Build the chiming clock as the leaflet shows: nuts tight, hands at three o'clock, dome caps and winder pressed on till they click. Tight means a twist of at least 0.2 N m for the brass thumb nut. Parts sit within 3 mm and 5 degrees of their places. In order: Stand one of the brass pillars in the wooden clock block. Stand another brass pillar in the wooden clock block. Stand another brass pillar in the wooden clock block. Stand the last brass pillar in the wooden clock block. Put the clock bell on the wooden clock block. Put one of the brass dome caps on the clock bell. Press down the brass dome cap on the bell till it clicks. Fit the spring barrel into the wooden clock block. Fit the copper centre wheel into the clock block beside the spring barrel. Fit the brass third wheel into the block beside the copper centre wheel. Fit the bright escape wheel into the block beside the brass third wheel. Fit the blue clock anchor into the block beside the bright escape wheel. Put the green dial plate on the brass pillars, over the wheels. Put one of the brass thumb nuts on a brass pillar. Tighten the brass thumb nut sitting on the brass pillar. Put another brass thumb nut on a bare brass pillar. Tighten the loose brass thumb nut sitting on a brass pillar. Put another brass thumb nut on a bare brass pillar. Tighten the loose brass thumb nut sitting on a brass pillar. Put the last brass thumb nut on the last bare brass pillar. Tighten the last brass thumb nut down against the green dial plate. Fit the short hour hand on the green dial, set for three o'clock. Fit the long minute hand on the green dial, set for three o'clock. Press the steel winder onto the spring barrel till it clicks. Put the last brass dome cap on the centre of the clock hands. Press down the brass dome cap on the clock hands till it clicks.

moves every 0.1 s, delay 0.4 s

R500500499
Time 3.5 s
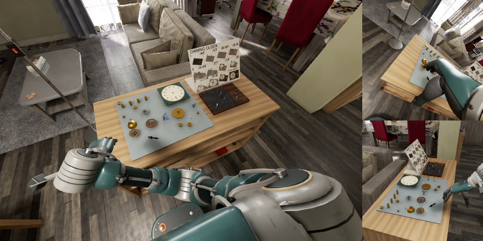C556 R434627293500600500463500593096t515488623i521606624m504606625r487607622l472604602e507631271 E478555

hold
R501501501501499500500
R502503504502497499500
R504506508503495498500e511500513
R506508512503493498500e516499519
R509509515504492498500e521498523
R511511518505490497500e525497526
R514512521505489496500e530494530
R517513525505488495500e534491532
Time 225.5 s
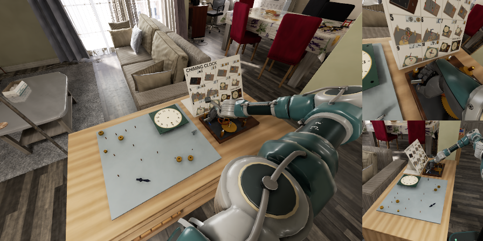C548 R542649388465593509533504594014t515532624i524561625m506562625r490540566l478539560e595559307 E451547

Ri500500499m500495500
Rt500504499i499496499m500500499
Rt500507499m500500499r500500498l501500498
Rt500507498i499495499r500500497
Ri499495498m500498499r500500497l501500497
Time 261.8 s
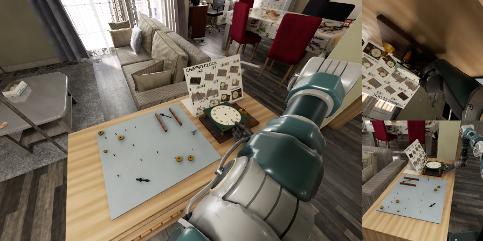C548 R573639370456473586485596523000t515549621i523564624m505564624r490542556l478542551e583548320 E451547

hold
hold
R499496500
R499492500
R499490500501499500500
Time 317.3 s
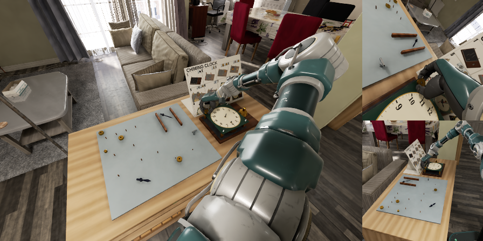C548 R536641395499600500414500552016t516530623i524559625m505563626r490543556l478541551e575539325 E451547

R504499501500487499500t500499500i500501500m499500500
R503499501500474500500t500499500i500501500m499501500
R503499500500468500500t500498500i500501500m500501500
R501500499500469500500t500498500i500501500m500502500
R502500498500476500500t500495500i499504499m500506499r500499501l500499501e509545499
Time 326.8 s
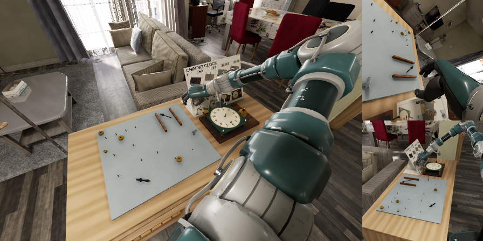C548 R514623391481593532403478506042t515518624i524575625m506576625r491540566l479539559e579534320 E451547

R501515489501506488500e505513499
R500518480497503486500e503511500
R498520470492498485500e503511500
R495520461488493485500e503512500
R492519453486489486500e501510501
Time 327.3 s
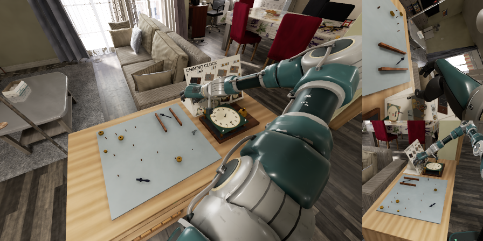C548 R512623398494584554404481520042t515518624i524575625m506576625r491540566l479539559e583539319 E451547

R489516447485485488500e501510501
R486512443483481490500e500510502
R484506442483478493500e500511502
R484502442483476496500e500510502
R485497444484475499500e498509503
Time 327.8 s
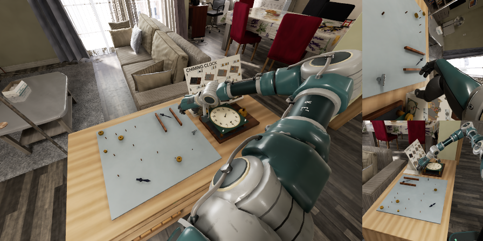C548 R511633382514590542401508515042t515518624i524575625m506576625r491540566l479539559e585545319 E451547

R486493447484476501500e500507502
R488491452486478503500e499507502
R489490458488480504500
R492489465490483504500
R493490472492486504500
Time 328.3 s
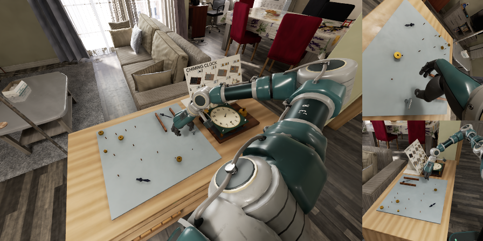C548 R504637353513597520405518473042t515518624i524575625m506576625r491540566l479539559e585549319 E451547

R495492480494490504500
R497494487496494503500
R499497493498497501500
hold
hold
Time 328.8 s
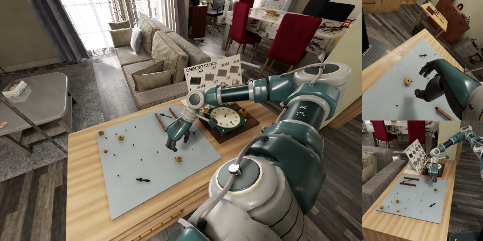C548 R499633332503600504419504441042t515518624i524575625m506576625r491540566l479539559e584552320 E451547

hold
hold
R500509499
R500519499
R500528499
R500531499500501501500
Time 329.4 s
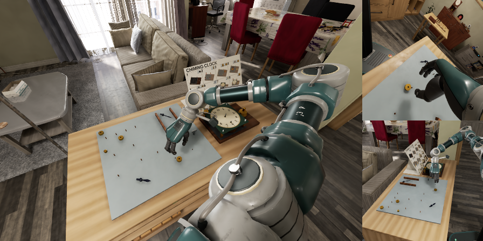C548 R498631329500600500423500436042t515518624i524575625m506576625r491540566l479539559e584552321 E451547

R500529498
R501522499
R500511499
R500504499
R500500498
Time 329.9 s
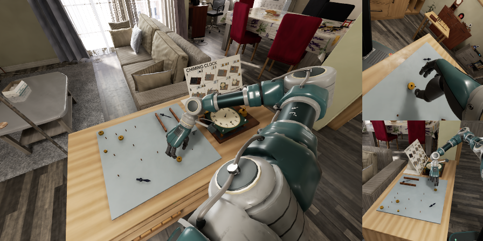C548 R498641329500600499423500436042t515518624i524575625m506576625r491540566l479539559e581556323 E451547

hold
hold
hold
hold
R500507500t500505500i500495500m500496500
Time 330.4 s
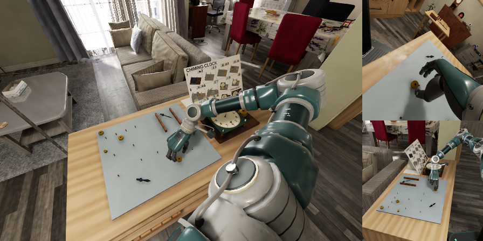C548 R498648329499600500423499437042t515518624i524575625m506576625r491540566l479539559e580558324 E451547

R500514500501500499500
R500518500t500502500i499500500m501500500
R499516500t500506499i499499500m500498500r500500499l500500499
R500515499t500501500i500499500r499500500l499500500
R500513498t500503500m500498500l499500500
R500508499t500498500l500500501
Rt500498500
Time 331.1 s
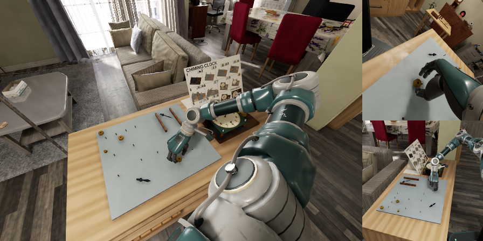C548 R498653330500600500423500437035t515522624i523572625m506573625r491540566l479539559e579560325 E451547

hold
Rt500501500i500498500m500498500
Rt500504500i500496500m500496500
Ri500496500m500496500
Rt500503500i500495500m500496500
Rt500503500i500495500m500496500
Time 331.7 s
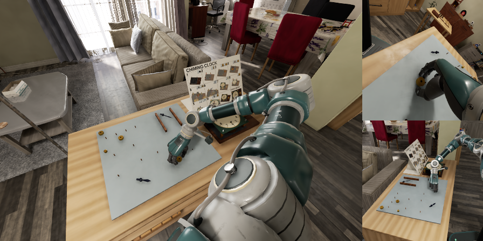C548 R498658330500600500423500437032t515523624i524571625m506571625r490540566l478539560e577563326 E451547

Ri500495500m500496500
Rt500498500i500499500m500496500
Rm500495500
Rt500501500i500498500m500501500
Rt500507499i499496499m500499499r500500499l501500499
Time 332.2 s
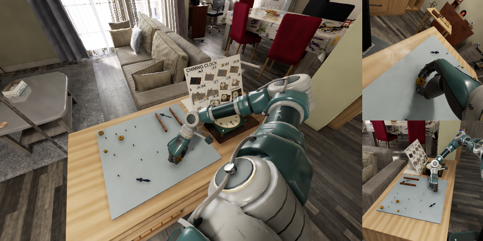C548 R498658330500600500423500437023t515527624i524565625m506565625r490540566l478539560e577563326 E451547

Rt501511498i499494498m500497498r500500497l501500497
Rm500497499
Rm500497499r500500497l501500497
Rt501509498i499494499r500500497
Rt501510498m499496499l501500498
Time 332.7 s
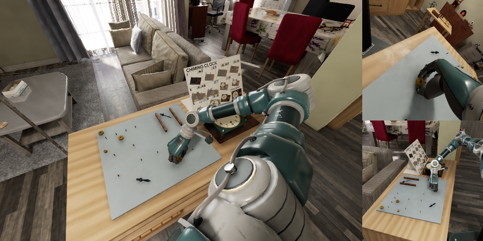C548 R498658330500600500423500437020t515528624i524563626m506562625r490540566l479539559e577563326 E451547

Rr500500497l500500498
Ri499494498l500500498
Rt502511497r500501497l500500498
Ri499493498l500501498
Rt502512497r500501498
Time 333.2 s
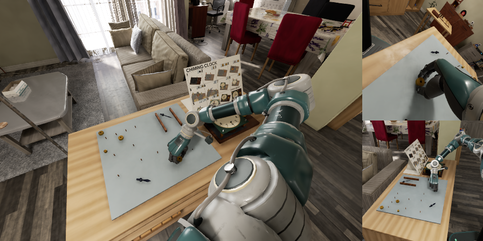C548 R498658330500600500423500437018t515528624i524562626m506561625r490540561l479539555e577563326 E451547

R501493499r500501498l500501499
R501482499m500496498r500501499l500501499
R506473502500503500500t501512497r500501499
R515471508500508500500i499492498r500502499l500501499
R525471513500514500500t501513497
R531471516500517500500e523468475
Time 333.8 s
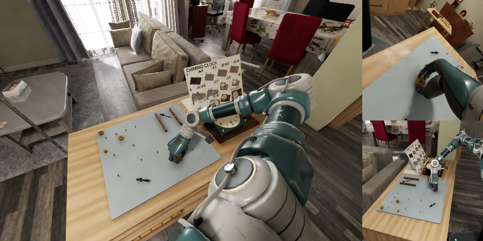C548 R498656329500600500423500437018t515529624i524563626m506561625r490541557l478541552e577563326 E451547

R534473517500519500500i498492497
R535475518500519500500t502513496i498491497m500495498
R536480518500519500500
R534484519500519500500
R534490518500519500500
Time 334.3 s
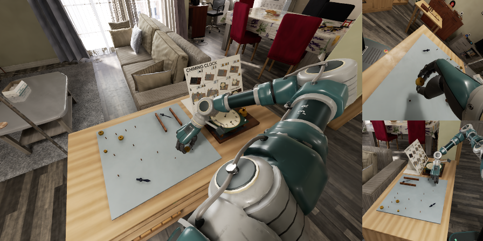C548 R509641335500600500412500453018t515529624i524563626m506561625r490543556l478542551e586549318 E451547

R533493518500519499500
R534497518500519499500
R534498519500518499500e510501484
R534499519500518500500e513506481
R534499518501519500500e512510482
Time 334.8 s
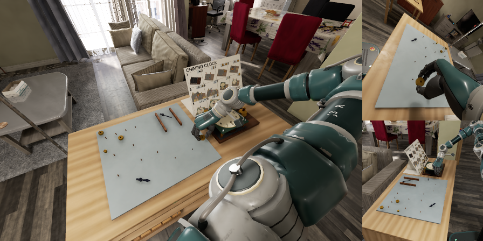C548 R527633345500600500401500485018t515529624i524563626m506561624r490543556l478542551e594537305 E451547

R534500518501519499500e511509483
R534500518500519499500e509510486
R533500518500519500500e508509487
R534500518500519500500e507511489
R534499519500518499500e505507492
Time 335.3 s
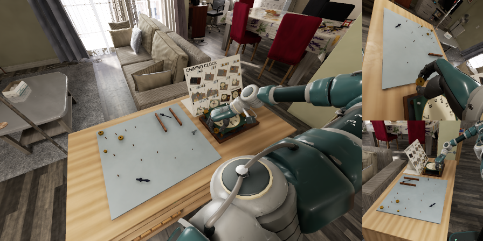C548 R544632355500600500402500519018t515529624i524563626m506561624r490543556l478542551e599537295 E451547

R534499519500518499500e503505495
R533498519501519499500e503507495
R533498518501519499500e503507495
R533498518500519500500e501504499
R534498519500519500500e499502504
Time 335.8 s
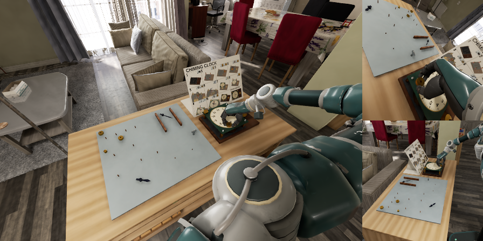C548 R562633365500600499413500550018t515529624i524563626m506561624r490543556l478542551e603542289 E451547

R532499518500519499500e500506503
R530500516500518499500
R523505513501514499500
R514512508
R505513504500503499500
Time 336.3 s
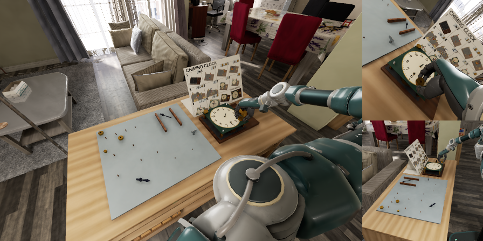C548 R580632374500600500435500576018t515529624i524563626m506561624r490543556l478542551e604543287 E451547

R501508501500501500500
hold
hold
hold
hold
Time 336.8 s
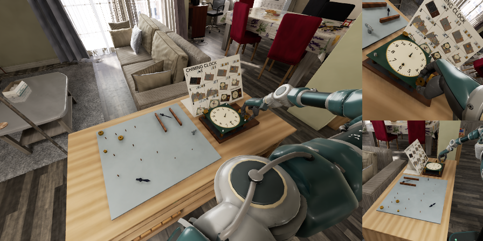C548 R589636379500600499449501586018t515529624i524563626m506561624r490543556l478542551e603546289 E451547

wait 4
R498499499
hold
Rt501513496m500496498
hold
hold
R501501501500500501500
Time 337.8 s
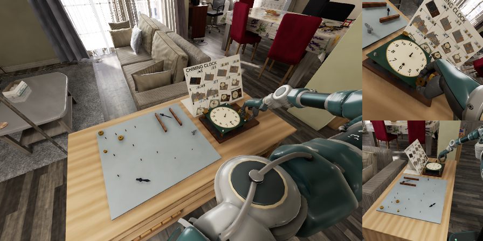C548 R589637379500600500448500586018t515529624i524563626m506561624r490543556l478542551e604547289 E451547

R503503502500500503500
R502503502500500503500
hold
R499499499
hold
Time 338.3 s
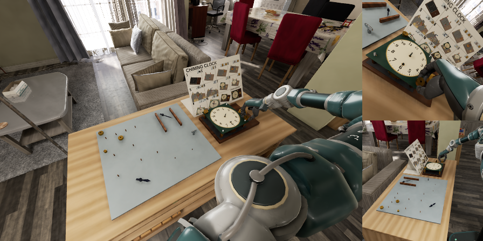C548 R589637379499600500448500586018t514529624i524563626m506561624r490543556l478542551e604547289 E451547

R499503499e501511500
R499506499
hold
hold
R498499500
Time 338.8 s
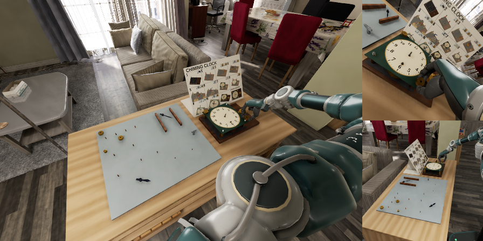C548 R590638380497600500448498586018t514529624i524563626m506561624r490543556l478542551e604550289 E451547

hold
R499500499
R498502499500500498500
R497503498500502497500
R497503498500512497500
R498501498500523498500e493474509
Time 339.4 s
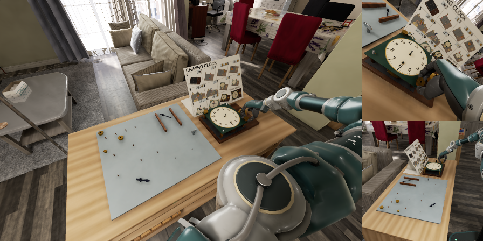C548 R590640380497600500449498586018t514529624i524563626m506561624r490543556l478542551e604552289 E451547

R499500498500528499500t504513497m500496499
R499500498500524500500e484469521
R499500498499518500500
R499500498499515500500
R499500498500514499500
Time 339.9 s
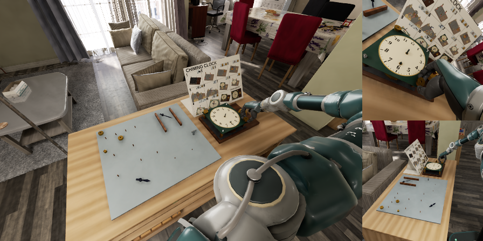C548 R589641380500600500463500593018t513529624i524562625m506562624r490543556l478542551e603546290 E451547

R499500498500514499500
R499501498500514500500t504512497m500495498e467481532
R499501498500511500500t502506499i499496499m500498499
Rt499500500i499500500m500501500
Rt500499500i500501500
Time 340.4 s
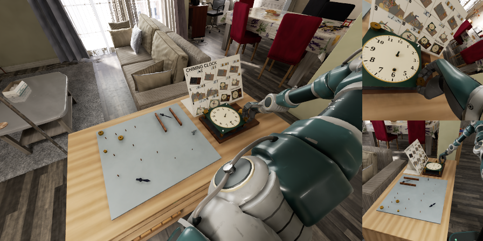C548 R590640380500600500496500600018t514529624i524563626m506562625r490543556l478542551e592529302 E451547

Rt500498500i500502500m500502500
Rt500498500i500502500m500502500
Rt500497500i500503500m500503500
Ri500503500m500503500
Ri500503500m500503500r500499501l500499501
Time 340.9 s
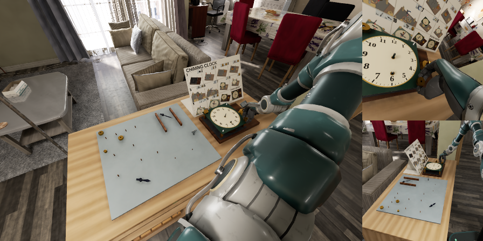C548 R590641380500600500508500600020t513528624i524564626m506563625r490543556l478542551e582523312 E451547

Rt501499500m500503500r500499502
Rr500498506l501498505
Rt501499500r500499504l501499504
Rr500497504l501499506
Rr500498503
Rr500499503l501499503
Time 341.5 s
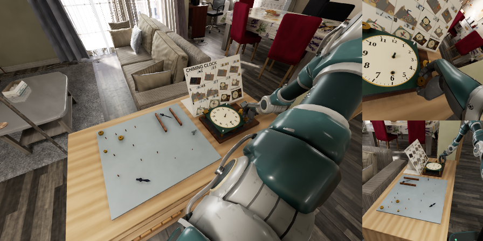C548 R589641379500600500508500600028t513525624i524569626m506568625r490542556l478541551e582523312 E451547

Rl500500502
R499500501502501500500r500501501l500500501
R500499503504501500500r500501501
R496500505504500500500r500501501
R491500508t501500500r500501501
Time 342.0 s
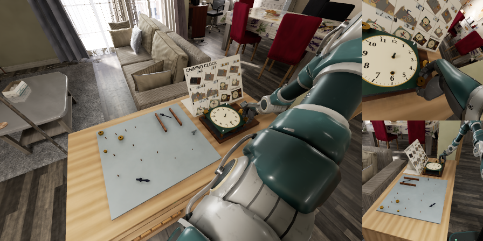C548 R589641380500600500508500600030t514524624i524570626m506569625r490539564l479539559e582523312 E451547

R489500510
R490499514501500500500t503504500
R495500516t503507500
R501500516t502510499
R508500513t499512499
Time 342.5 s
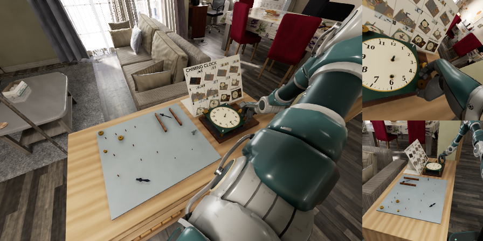C548 R588641382500600504509496600033t513521624i524570626m506569625r491540565l479539560e580524314 E451547

R513500509t496512498
R516499502t494508499
R515499495t493503499
R512500489t494498500
R507499486t496496501
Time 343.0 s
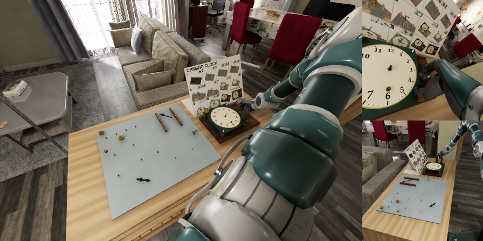C548 R588641389500600505509495599029t521525624i524570626m506569625r491541566l479539560e581527316 E451547

R501499484t498494501
R495499485t501495501
R490500488t503496500e496496502
R487500492e494497505
R484500497t504498500e492498508
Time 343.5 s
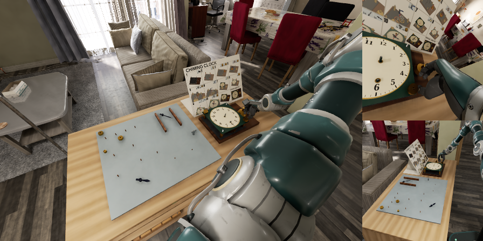C548 R594641386500600505509495599025t513529624i524570626m506569625r491541566l479539560e585528311 E451547

R483499502t505499501e491500510
R485499508e492503510
R490500513t506504500e495506508
R496500515t504507499e500510506
R501500516t503509499e504512503
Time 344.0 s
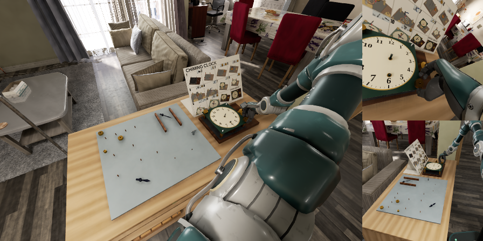C548 R589641382500600505509495600033t512522624i524570626m506569625r491541566l479539560e582525312 E451547

R507500514t500511499e508513499
R512500509t497511499e512513495
R515499503t495508499e515512491
R516499496t492503499e515510489
R513500490t492499500e513507489
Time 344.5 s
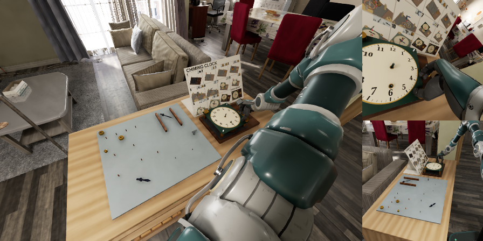C548 R587641387500600504509496600036t520519625i524570626m506569625r491541566l479539560e580526316 E451547

R508500485t493496500e510503490
R501500484t496493501e505499494
R496499484t498493501e500496498
R491499488t500494501e495495503
R487499492t502497500e493495505
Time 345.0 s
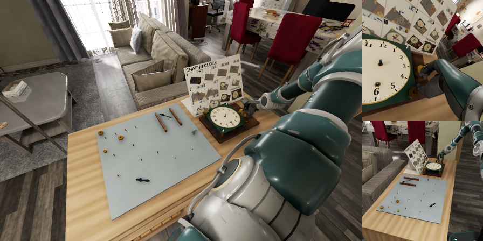C548 R594641387500600505509495599023t514532623i524570626m506569625r491541566l479539560e585529312 E451547

R485500497t503499500e491498509
R485500503t504500500e491500510
R487500508t505502500e493503509
R489499513t506504500e496506508
R495499515t505507500e499509506
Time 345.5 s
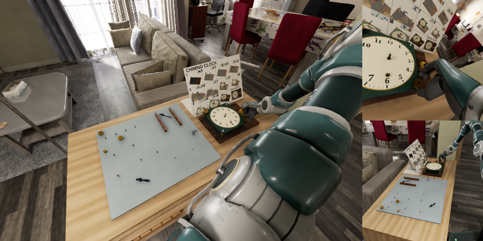C548 R591641382500600505509495599032t511523624i524570626m506569625r491541566l479539560e584525311 E451547

R502500516t504510499e503511503
R508500513t500511499e508513499
R513500509t498511499e512513495
R515499503t495508499e514512492
R516499496t493504499e515510489
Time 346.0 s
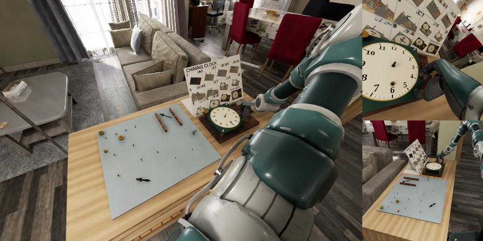C548 R586641386500600504509496600037t518518625i524570626m506569625r491541566l479539560e580525316 E451547

R513499490t492499500e514507488
R509500485t493496501e510503490
R502500484t496493501e505499494
R496500484t499493501e500496498
R491499488t501495500e496495502
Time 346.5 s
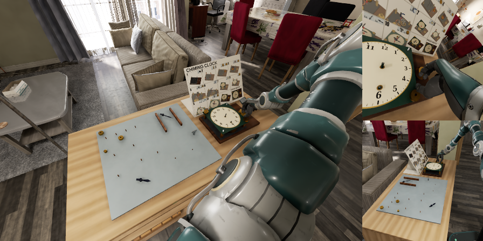C548 R591641389500600505509495599022t519533623i524570626m506569625r491541566l479539560e584529312 E451547

R487499492t502496500e493496505
R485499497t503498500e491497508
R485499502t504500500e491500510
R486500508e493503510
R490500513t504504500
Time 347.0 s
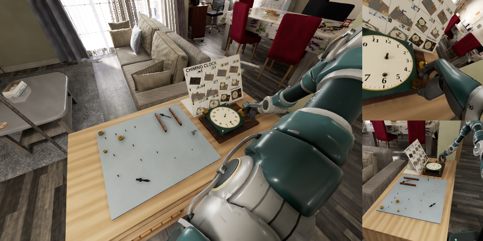C548 R593641383500600505509495599029t512525624i524570626m506569625r491541566l479539560e585526310 E451547

R496500515t503506500
R503499516t503509500
R508500513t500511499
R513500509t497511499
R515499502t494508499
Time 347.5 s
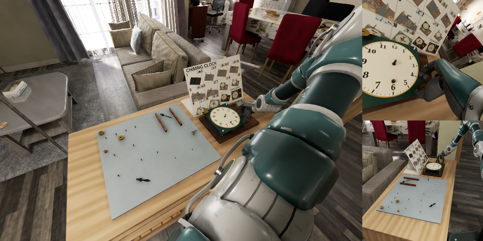C548 R586641385500600505509495600037t516517625i524570626m506569625r491541566l479539560e581525315 E451547

R516499496t493503499
R513500490t493499500
R509500486t494495500
R502500484t496493501
R496499484t498493501
